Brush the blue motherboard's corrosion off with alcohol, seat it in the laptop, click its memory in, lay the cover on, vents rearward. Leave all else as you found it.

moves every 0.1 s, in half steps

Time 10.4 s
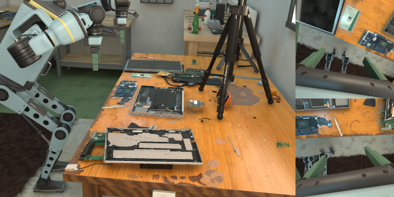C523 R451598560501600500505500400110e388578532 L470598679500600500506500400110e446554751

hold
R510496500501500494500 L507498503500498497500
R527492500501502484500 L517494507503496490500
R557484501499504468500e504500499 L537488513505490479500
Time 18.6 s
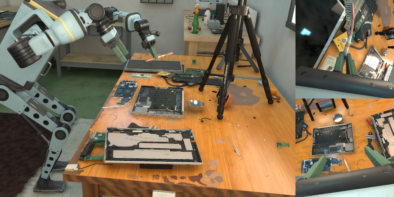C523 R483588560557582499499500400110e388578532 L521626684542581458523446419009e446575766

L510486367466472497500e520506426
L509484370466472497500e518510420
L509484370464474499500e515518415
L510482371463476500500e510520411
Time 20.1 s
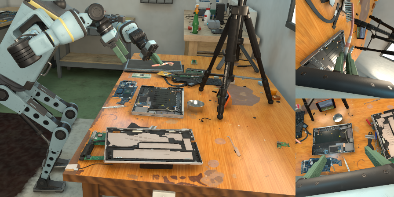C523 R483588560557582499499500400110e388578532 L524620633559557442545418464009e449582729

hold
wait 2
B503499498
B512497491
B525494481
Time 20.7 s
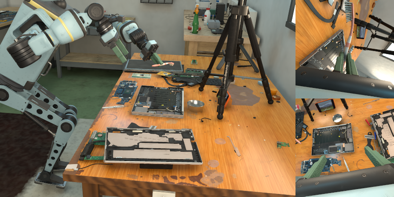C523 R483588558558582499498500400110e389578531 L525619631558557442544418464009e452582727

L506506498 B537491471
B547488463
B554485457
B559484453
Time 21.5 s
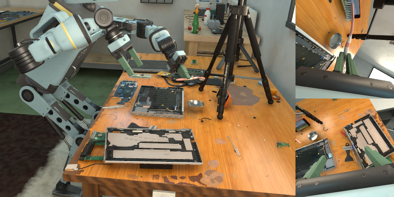C523 R495588516555582485473500404110e396578513 L554620576542557429534418454009e506582688

B538490470
B527493478
L495496504 B514496488
hold
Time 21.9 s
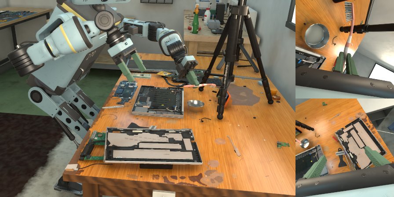C523 R497589503554582481466500406110e398578508 L560620559537557427530418452009e519582674

hold
hold
hold
hold
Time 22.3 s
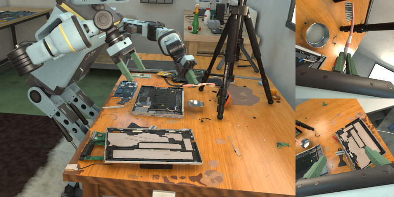C523 R496588504554582481467500406110e397578508 L559620560537557426530418452009e519582674

hold
hold
hold
hold
L490500497494500509500
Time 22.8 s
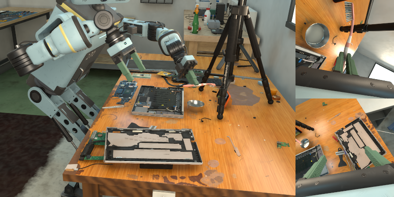C523 R496588504554582481467500406110e397578508 L559620559537557426530418452009e519582674

L479500491488500524500
L463502483478502541500
L452502478472504553500
L459514481473502552500
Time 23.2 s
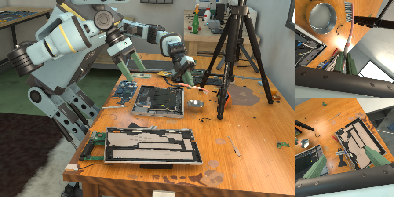C523 R496588504554582481467500406110e397578508 L551620556521553418552423463009e519589676

L472526488478502541500
L486536495485502523500
L500538500493500510500
L501528502
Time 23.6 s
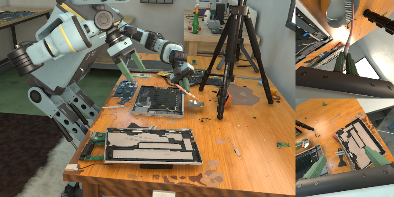C523 R496588504554582481467500406110e397578508 L548627555510547412567432471009e517599676

L500516500
hold
hold
hold
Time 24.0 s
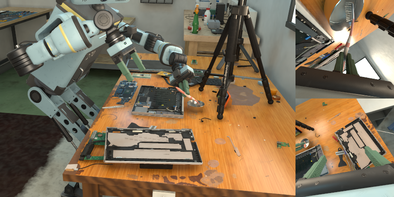C523 R496588504554582481467500406110e397578508 L548629555510547412567432471009e516600676

hold
hold
hold
hold
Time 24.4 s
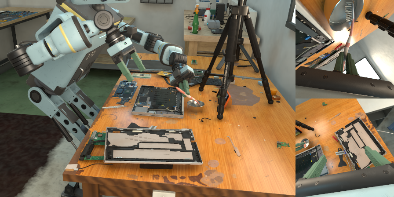C523 R496588504554582481467500406110e397578508 L548629555510547412567432471009e516600676

R484490502500502500500 L500492500e504488502
R469480505 L499480498
R461474508500504500500 L493458497502500499500
R460474507 L483446497504502495500
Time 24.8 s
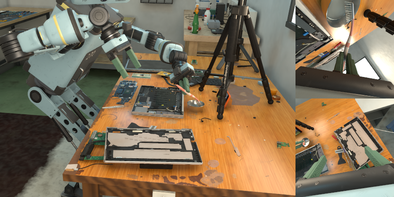C523 R491585505554582480465500406110e389566511 L548624555510547412567432471009e517596676

R464476504500502500500 L459456505505506489500
R469480505500502500500 L429478514502512486500
R481488504 L402498522503518483500e519486543
L387510528503520480500e515496538
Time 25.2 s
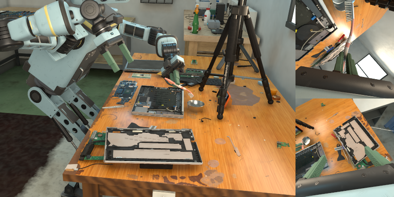C523 R484581506554582479463500407110e381558515 L534618557508548413557426464009e521591682

L377516532503522480500e510510535
L379516534503522480500e506520528
L380516535502522479500e501524519
L379518538502522479500e499526516
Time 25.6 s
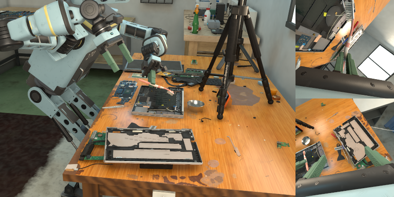C523 R484581506553582479464500407110e381559515 L507622565502549413538419456009e523595689

R500500500500502500500 L381518540500522480500e497526510
L385516539500520480500e495524504
L407514533501518484500e494518499
L433510524500514490500e495512496
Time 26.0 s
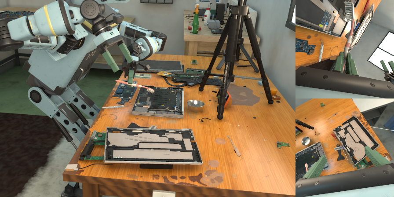C523 R484581506553582479463500407110e381558515 L483625574496549413519415451009e522600690

L467506512
L488502504500502497500
hold
L500500500500500500500
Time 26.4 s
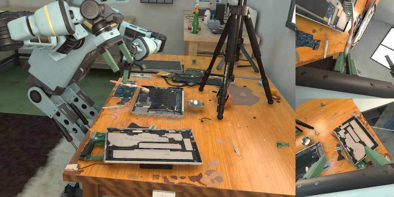C523 R484581506553582479463500407110e381559515 L479625575495549413516414451009e522601689

B499500501
B493502509
B482504523
B470506538
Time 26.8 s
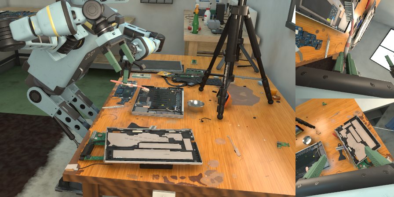C523 R486581509554582480466500406110e383559516 L479626579497549413518415451009e517601695

B459508552
B451509562
B446510568
B445510570
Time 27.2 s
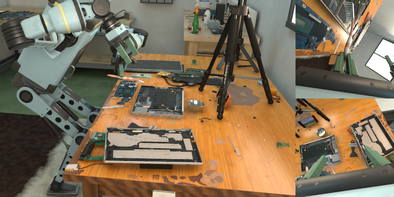C523 R492581534556582490483500401110e389559522 L473625601513549414526415455009e490601722

B447510568
B453509560
B461507550
B471505537
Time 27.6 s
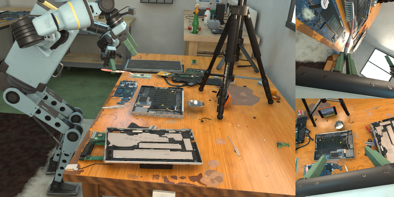C523 R493580561557582500501500400110e395559529 L462625623529549418534414461009e457601744

B483503522
hold
hold
hold
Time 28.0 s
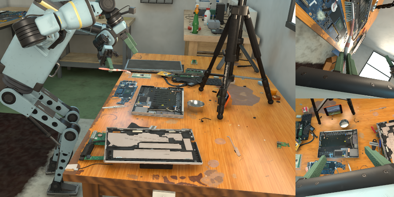C523 R493581566557582503505500400110e396559530 L459625627532549419535415462009e450601748

hold
hold
hold
hold
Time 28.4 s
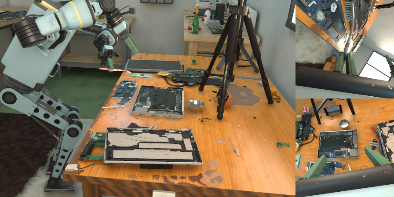C523 R493581566557582503505500400110e396559530 L459625627532549419535414462009e450601748

L492510496
L483524493e489542491
L469542488500498500500e477570485
L462552485
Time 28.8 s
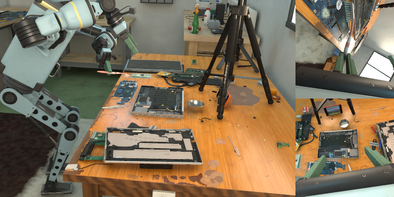C523 R493581566557582503505500400110e396559531 L456630625532549419536415462009e447609746

L465550486500498500500
L474542492
L484530495
L492518496e488524497
